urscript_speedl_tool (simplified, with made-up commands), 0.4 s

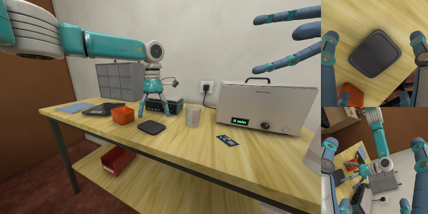R 180 -71 197, -93 7 36, 30 -40 86, 126, tips 0 -73 123, 72 0 123, 0 72 123, -72 0 123. L -28 150 418, 1 100 0, 77 -1 -63, 126, tips 0 72 124, 72 0 124, 0 -73 123, -72 0 123. Camera 232, 0 31 95, 100 0 0

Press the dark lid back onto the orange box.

right: speedl(in_tool([0.000, 0.000, 0.000, 0.00, 0.00, 0.00]), a=5)
right: rq_move(0)
right: set_thumb([0.000, 0.000, 0.000])
right: set_index([0.000, 0.000, 0.000])
right: set_middle([0.000, 0.000, 0.000])
right: set_ring([0.000, 0.000, 0.000])
left: speedl(in_tool([-0.010, -0.012, 0.058, 0.02, 0.00, 0.01]), a=5)
left: rq_move(2)
left: set_thumb([0.000, -0.009, 0.000])
left: set_index([-0.008, 0.000, -0.001])
left: set_middle([0.000, 0.009, 0.000])
left: set_ring([0.008, 0.000, 0.000])
